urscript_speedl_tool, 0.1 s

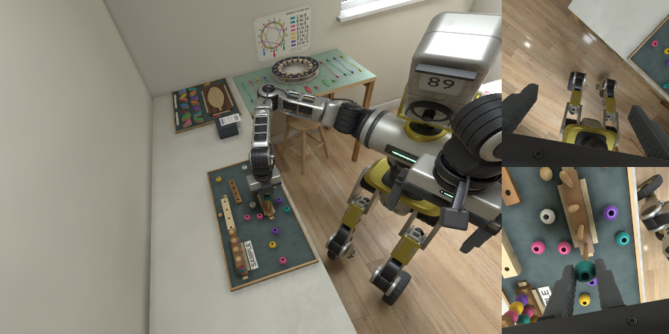R -53 756 560, 0 100 0, 96 0 27, 24. L 248 425 228, 0 100 0, -67 0 74, 110. Base. Camera 891, -11 72 69, 99 15 0

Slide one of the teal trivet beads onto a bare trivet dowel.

speedl(in_tool([-0.006, 0.005, 0.073, 0.00, 0.00, 0.00]), a=5) # right
rq_move(217) # right
speedl(in_tool([0.000, 0.000, 0.000, 0.00, 0.00, 0.00]), a=5) # left
rq_move(0) # left
set_base([0.000, 0.000, 0.00])
